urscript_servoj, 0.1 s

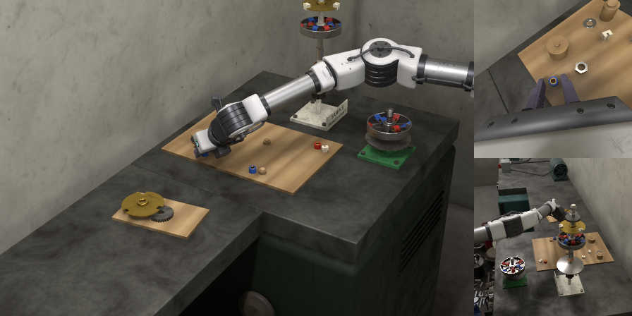R joints 12 95 -112 54 -119 76 96, 1004 43 886, 50 -50 -71, -70 -71 0, 31. Torso joints 624. Base. Camera 464 1569 1856, 25 -82 -52, -96 -27 -3
servoj([0.2062, 1.6602, -1.9507, 0.9440, -2.0765, 1.3196, 1.6737])
rq_move(183)
set_torso([0.624])
set_base([0.000, 0.000, 0.0000])

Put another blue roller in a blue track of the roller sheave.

servoj([0.2021, 1.6501, -1.9549, 0.9358, -2.0809, 1.3131, 1.6763])
